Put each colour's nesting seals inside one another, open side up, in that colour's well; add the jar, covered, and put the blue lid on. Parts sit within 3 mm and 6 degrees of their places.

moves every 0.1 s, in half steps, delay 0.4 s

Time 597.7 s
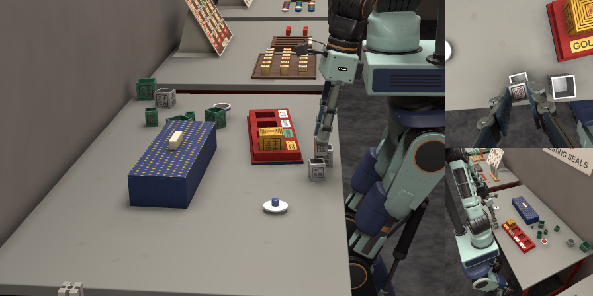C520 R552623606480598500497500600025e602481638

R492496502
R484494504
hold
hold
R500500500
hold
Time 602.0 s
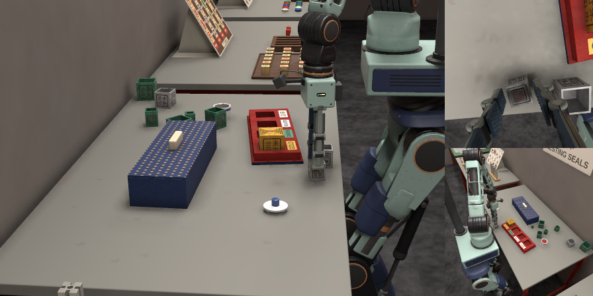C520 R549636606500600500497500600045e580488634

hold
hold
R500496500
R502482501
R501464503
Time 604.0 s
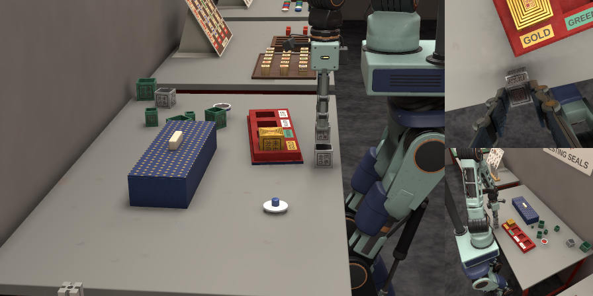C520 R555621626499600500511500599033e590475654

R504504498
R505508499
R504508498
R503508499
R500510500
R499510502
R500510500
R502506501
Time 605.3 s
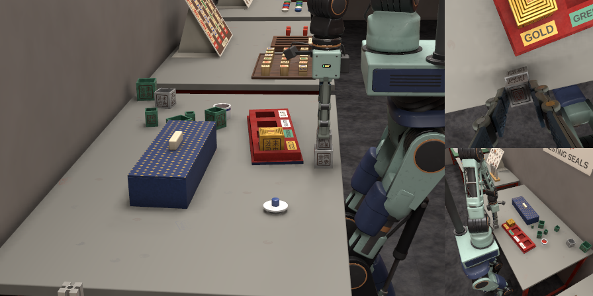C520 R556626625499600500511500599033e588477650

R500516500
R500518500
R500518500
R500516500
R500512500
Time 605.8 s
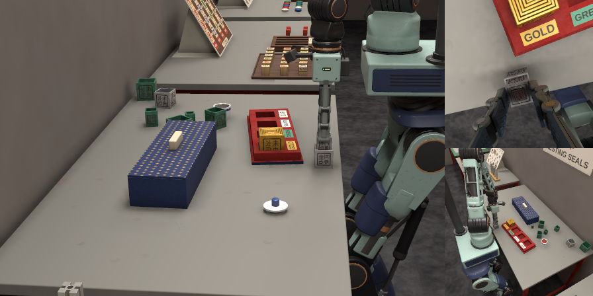C520 R556629625499600500511500599033e586479648

R500508500500500500520
hold
R500500500
hold
R500502500
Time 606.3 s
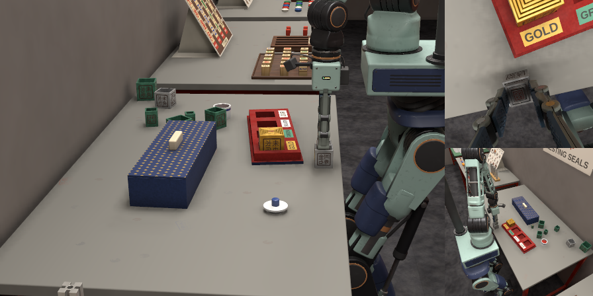C520 R556633625499600500511500599036e583481645

R501508498
R503514499
R502512501
hold
R500500500
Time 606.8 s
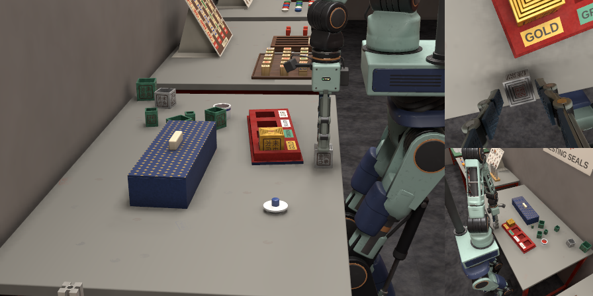C520 R556634625499600500511500599053e582481644

R500500500498500499460
R500500500498500499460
R500500500500500500460
R500500500500500500460
R498500499500500500490
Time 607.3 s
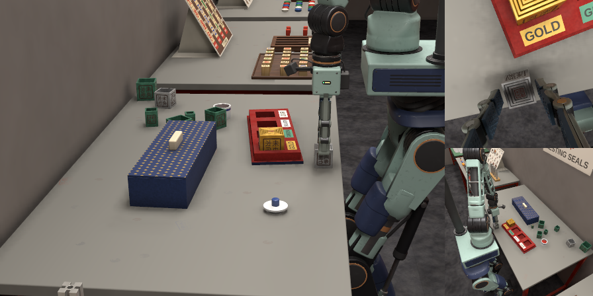C520 R556635625499600500511500599053e581482643

R500500500500500500490
R500496500500500500490
R499480502e522490506
R495460504e536478521
R490438513e542466546
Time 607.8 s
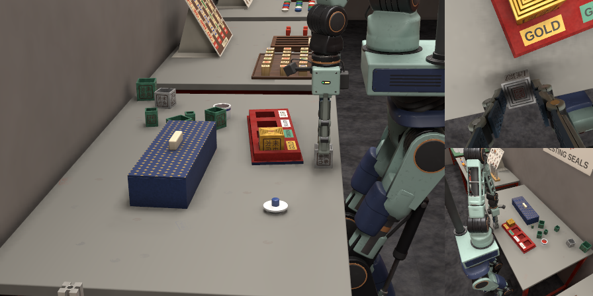C520 R556635625500600500511500599041e580482644

R479422527502502501500e543462565
R464422546e532466572
R448436560500504500500e516476567
R438458573500504500500
R434472580502504501500
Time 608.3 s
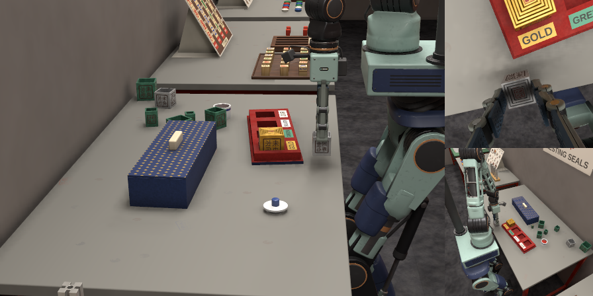C520 R554623628500600500512500599041e589476653

R434486584
R433496581501504503500
R430500582
R432500583502504501500
R432500583502504501500
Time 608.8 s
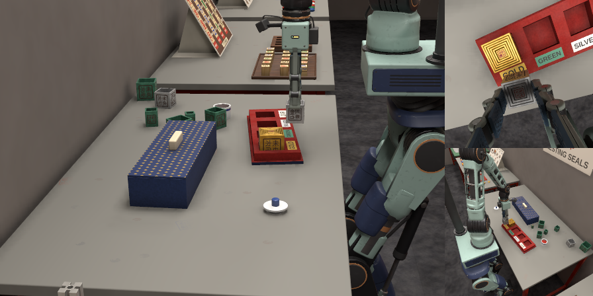C520 R538613647501600500515500599041e588472665

R432502583502504501500
R432500583502504501500
R435500582502504501500
R435500582
R434500584502504501500
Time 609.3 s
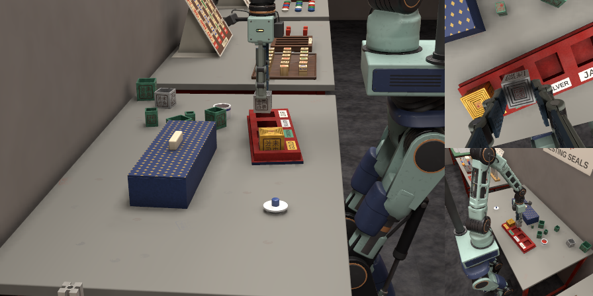C520 R520614670500600499518500598041e576476667

R432500583
R432500583501504503500
R433500581501504503500
R433498581502504501500
R434498580502504501500
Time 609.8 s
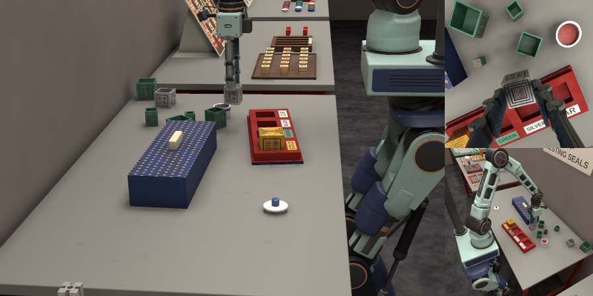C520 R502615692501600500522500598041e561482672

R434500584501504503500
R435500582501504503500e450546533
R435498582
R433498581502504501500
R435500582
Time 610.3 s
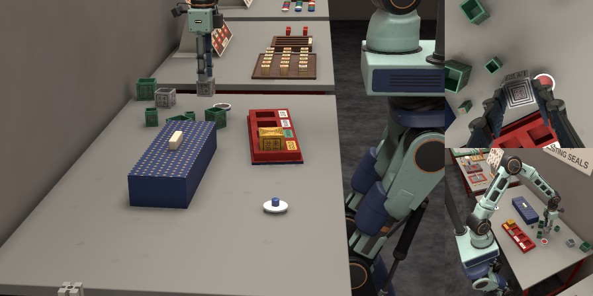C520 R484616714501600500525500597041e546492682

R432500583501504503500
R433498581501504503500
R441498572501504503500
R450502561
R464506541502502504500
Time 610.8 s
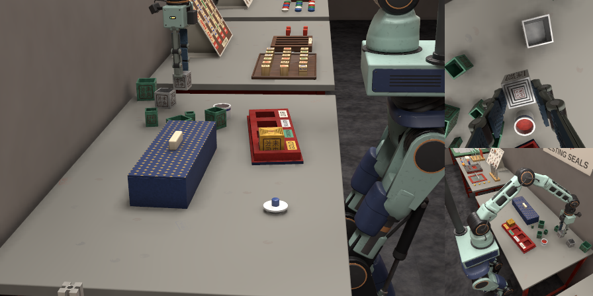C520 R466617737501600499528500596041e533508694

R479510524
R489506510
R498500503
R500496500
hold
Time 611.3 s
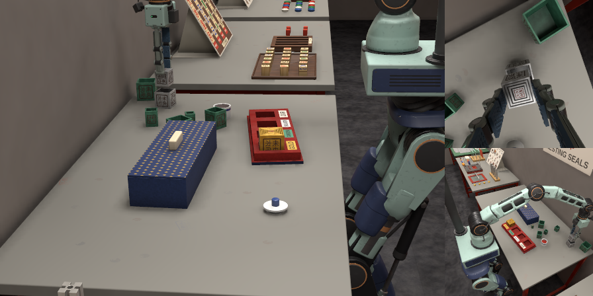C520 R455619751500600500530500595041e527524706

hold
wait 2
R505498499
R508502498
R509504496
R505506496
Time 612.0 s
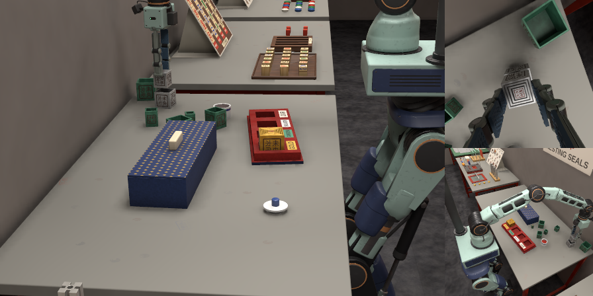C520 R454620751500600500530500595041e526525706

R501506498
R500508500
R502508501
R500508500
R500504500
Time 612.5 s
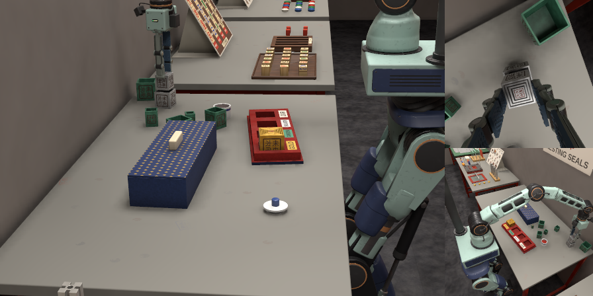C520 R456622750500600500530500595041e527524705

hold
hold
hold
hold
R500502500
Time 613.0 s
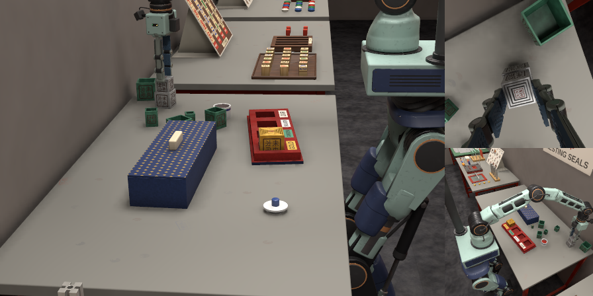C520 R456625751500600500530500595041e526525706

R500510500
R500518500
R501520498
R501520498
R500518500
R500512500
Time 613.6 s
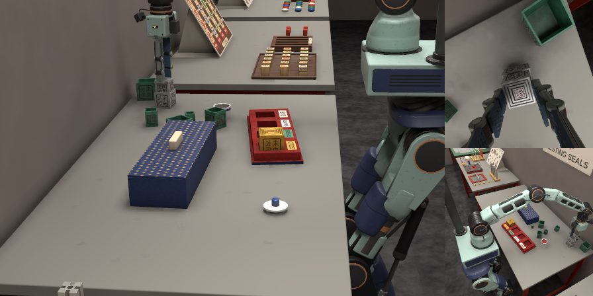C520 R456627751500600500530500595041e526526706

R500508500500500500520
hold
hold
hold
R503504499
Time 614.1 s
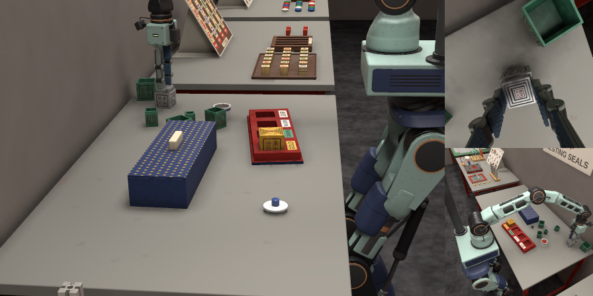C520 R456632751500600500530500595043e525529706

R503518499
R500530500
R499526502
hold
hold
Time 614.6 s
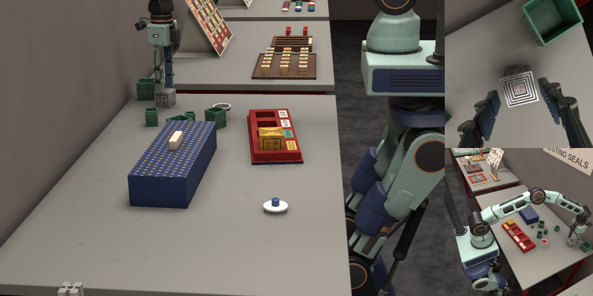C520 R456634750500600500530500595061e525529706

R501500498500500500460
R501502498500500500460
R498500499500500500460
R498500499500500500460
R498500499500500500490
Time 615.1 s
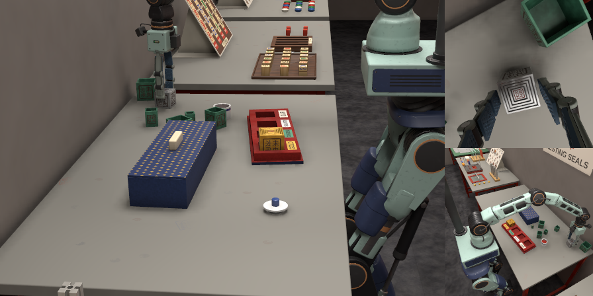C520 R456637751500600500530500595061e524531707

R498500499500500500490
R499496497500500500490
R504482493
R514466485
R533452468500496500500
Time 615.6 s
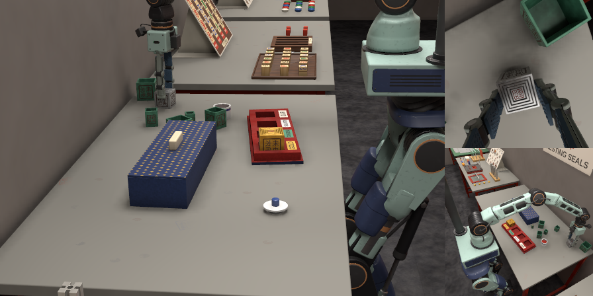C520 R456637751500600500530500595049e524532707

R556448449500492500500e528412449
R570456432500490500500
R576464427500490500500
R579470426498490499500
R580470424499490497500
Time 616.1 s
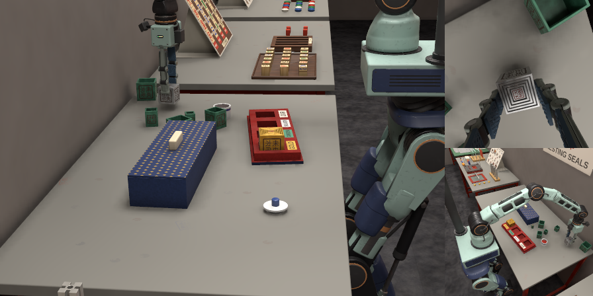C520 R463630744500600500528500596049e528518700

R577468425499490497500
R578470423499490497500
R580470424498492499500
R579470426498492499500
R579468426498490499500
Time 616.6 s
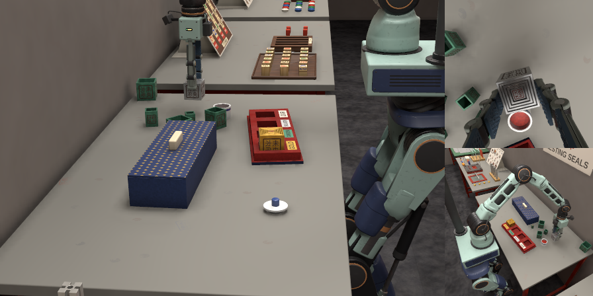C520 R484623724499600500519500598049e542496687

R579470426499490497500
R577474425499490497500
R577478425498490499500
R579494426500490500500
R575512428498492499500e543484479
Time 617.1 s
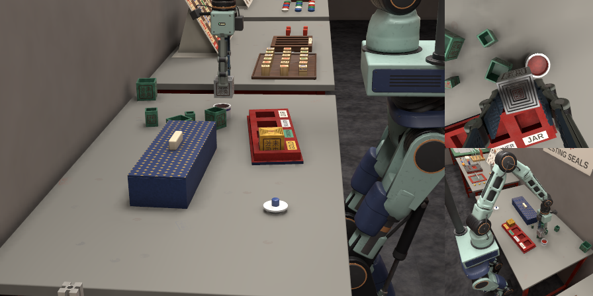C520 R503616706499600500511500599049e557484680

R557534443499494497500e506500478
R539548462499496497500e477512484
R519546483e466520491
R506532494
R501514498
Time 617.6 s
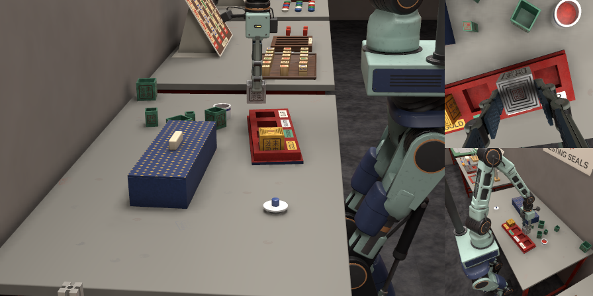C520 R524618685499600500502500600049e574475673

R500504500
hold
hold
hold
R501496498500498500500
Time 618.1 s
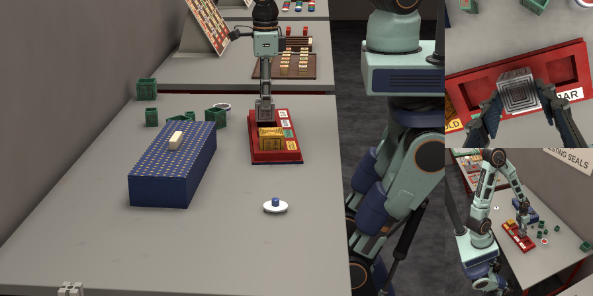C520 R527626682500600500502500600049e568478672

R504498498
R507502500
R508504498
R505506499
R501506498
R500506500
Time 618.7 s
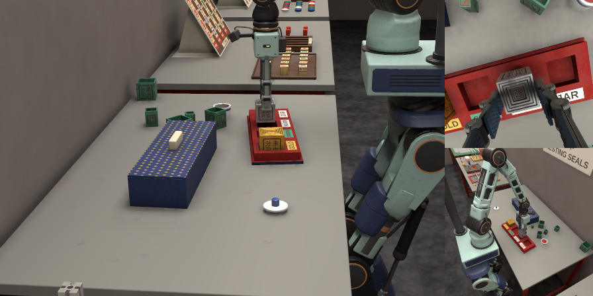C520 R528627682500600500501500600049e567479672

R499506502
R500506500
R500506500
R500506500
R502506501
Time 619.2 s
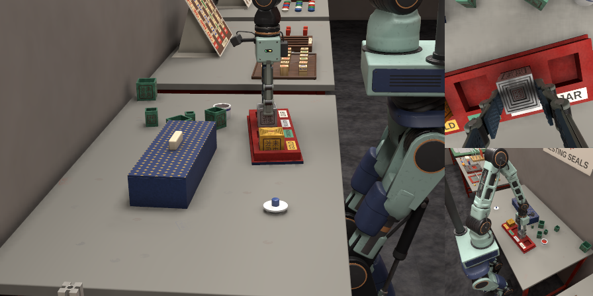C520 R528630682500600500501500600049e564480672

R503506499
R503506499
R500506500
R500506500
R500506500
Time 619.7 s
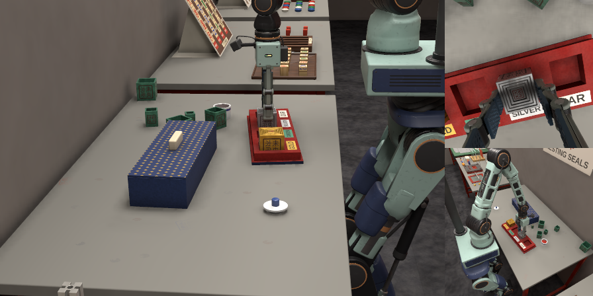C520 R528633682500600500501500600049e561482672

R500494500
hold
hold
hold
hold
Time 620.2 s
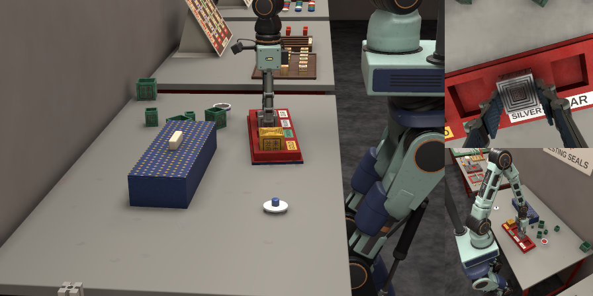C520 R528634682500600500501500600049e560482672

hold
R500500500499500502510
hold
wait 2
R502494501
R502478501
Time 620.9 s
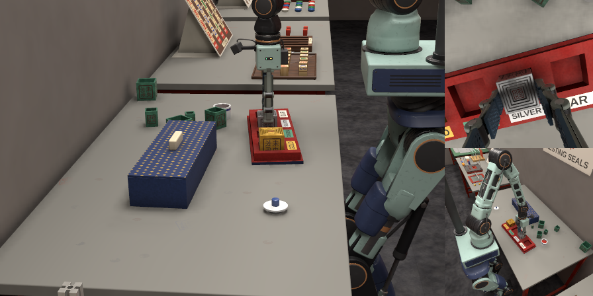C520 R528634682500600500501500600052e560482673

R490464497500502500500
R467456490501508498500
R442462484501514498473
R424474478500518500500
R415484475500520500500
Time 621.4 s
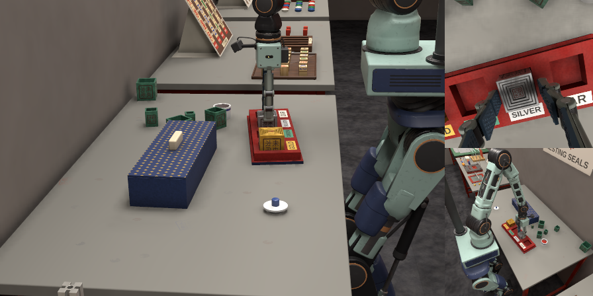C520 R528631682500600499501501600059e564480672

R411486473500520500500
R411488473500520500500
R413490474500520500500
R423504477499518502500
R445526484499514502500
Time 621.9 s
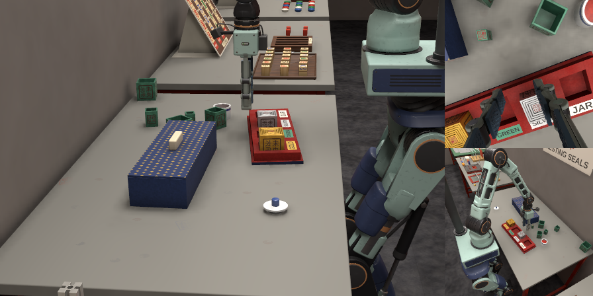C520 R510623677500600500516500599034e561483665

R470540492499508502500
R489538496
R498524499
hold
R500502500
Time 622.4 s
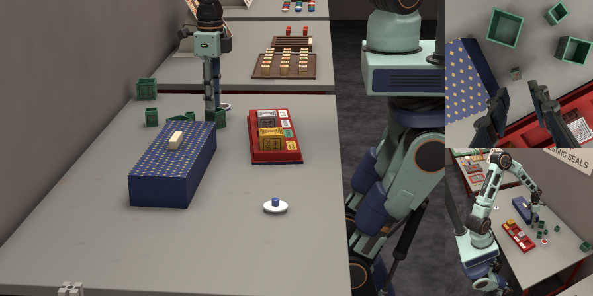C520 R490625671501600500531500595032e550493660

R500500500
hold
R499504502500498500500
R500514504500496500500
R499526506500494500500
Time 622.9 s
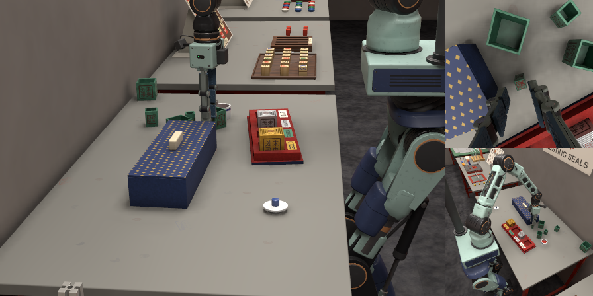C520 R490630671500600500531500595032e548494660

R499534502
R500530500
R500518500e491512492
R500508500
hold
hold
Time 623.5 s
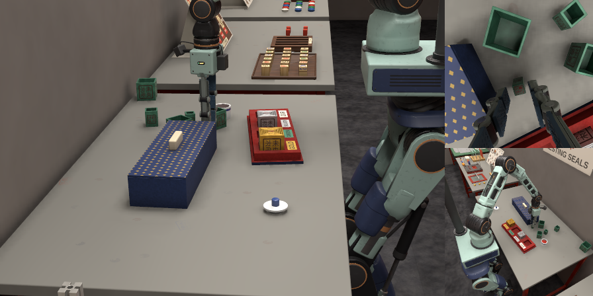C520 R490636672500600500528500596032e545498661

R499500502500500500468
hold
hold
hold
hold
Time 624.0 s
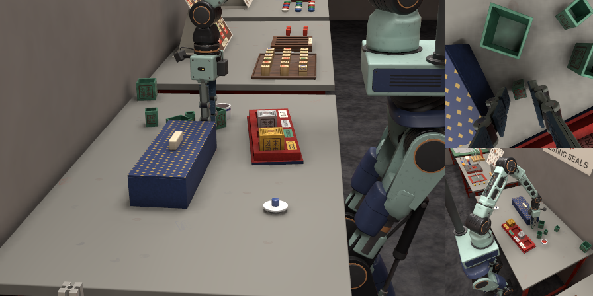C520 R489637672500600500528500596031e544499660

hold
R500498500
R501486503
R499468506500496500500
R489452522500490500500
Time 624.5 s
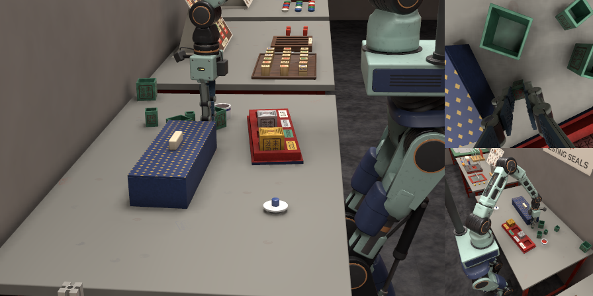C520 R489638672500600500528500596017e544499660

R479446539500484500500
R471452557500476500500
R467466567500470500500
R463476571502468501500
R464482572502468501500
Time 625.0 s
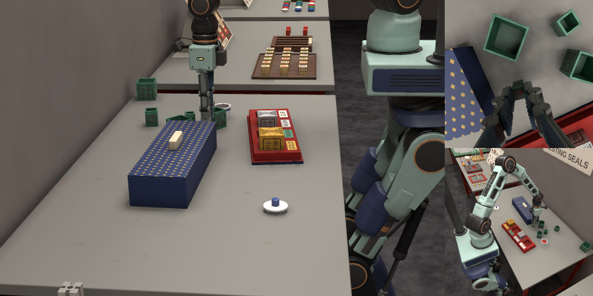C520 R488630675500600500523500597017e546496661

R468488565502472501500
R472494555502476501500
R479504539500482500500
R487510522500490500500
R494508510
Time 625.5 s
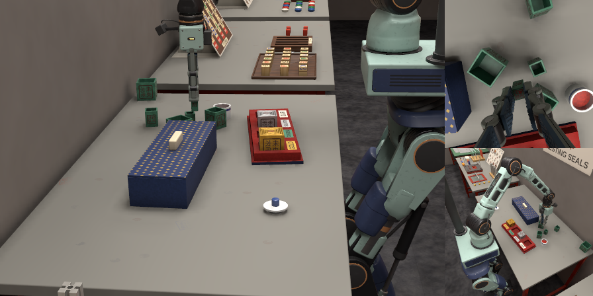C520 R478622694500600500494500600017e543495675

R498504503
R500502500
hold
hold
hold
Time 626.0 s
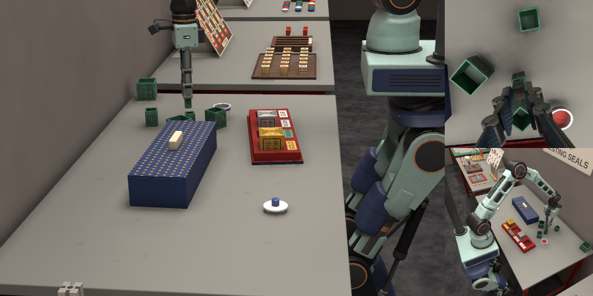C520 R475624700500600500485500599017e540498679

R502502501
R504504500
R506508501
R506508501
R503510502
R500510500
R498512499
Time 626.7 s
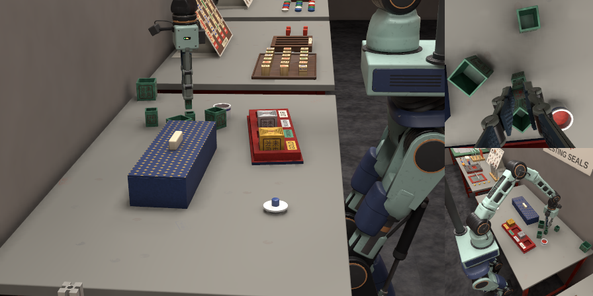C520 R476625700500600500485500599017e540498679

R500510500
R500508500
R500506500
hold
hold
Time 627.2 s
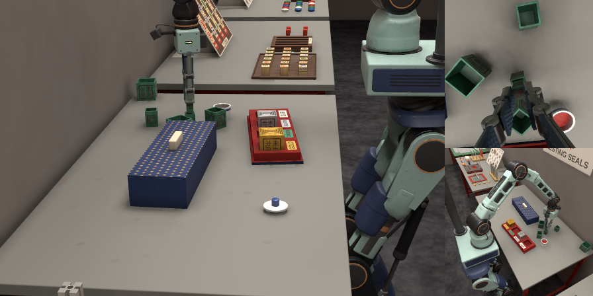C520 R476628701500600500485500599017e539499679

hold
R501504498
R501514498
R500524500
R500526500
R500518500
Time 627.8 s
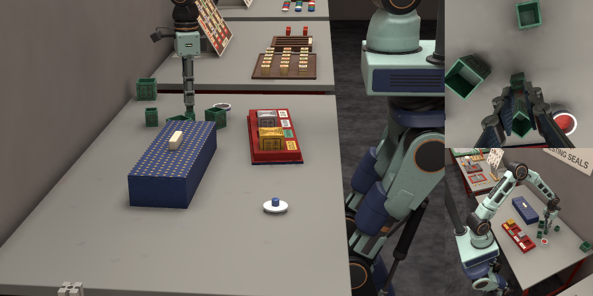C520 R476629701500600500485500599017e539500679

R500510500500502500520
hold
hold
hold
R500502500
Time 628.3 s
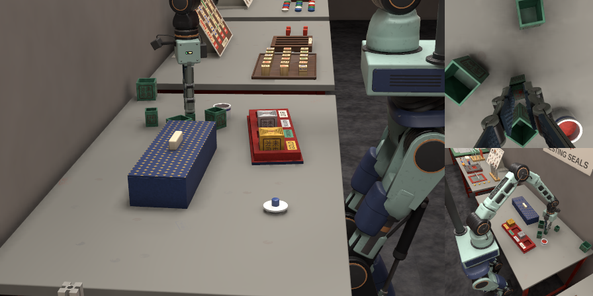C520 R476634700500600500485500599017e536503680

R500508500
R502514501
hold
R500504500
hold
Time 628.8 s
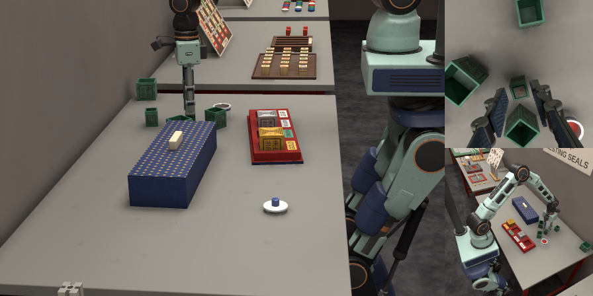C520 R476635700500600500486500599037e536503680

R500500500500500500463
hold
hold
hold
hold
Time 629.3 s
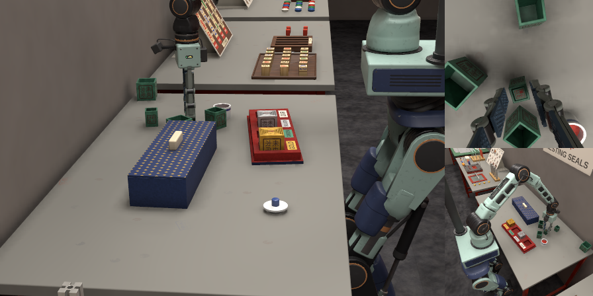C520 R476636700500600500486500599036e535504680

hold
R500490500
R500474500
R500452500
R500436500e527468490
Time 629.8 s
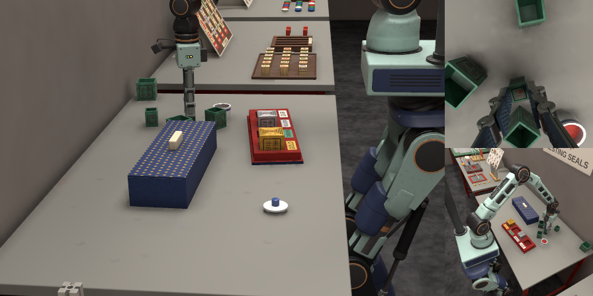C520 R476636701500600500486500599025e535504680

R500434500e528470491
R500442500e525474494
R502460501
R500482500
R500496500
